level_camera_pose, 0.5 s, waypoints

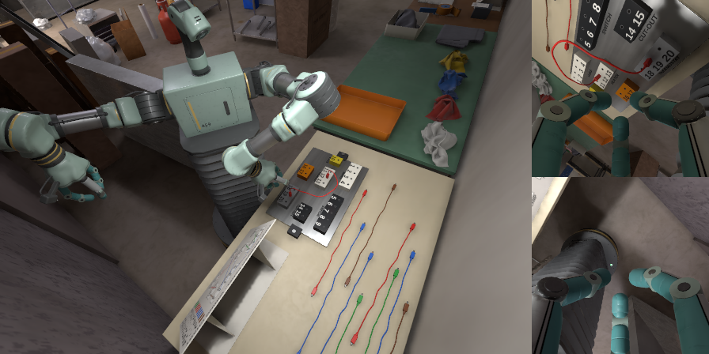R -535 518 362, 0 100 0, -91 0 42, 23, tips 0 -20 147, 17 9 146, -17 9 146. L -21 710 503, 50 83 25, -74 56 -37, 23, tips 0 20 147, 16 -10 146, -17 -9 147. Base. Camera 947, -8 80 59, 99 10 0
R366630341500600500409500542023t500500500i500500500m500500500 L495677376550583525426556463023t500500500i500500500m500500500 B500500500

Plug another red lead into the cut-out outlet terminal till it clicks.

R366630340501600500410501543023 L499679376542586529429551452014t500497499i497502499m504502499
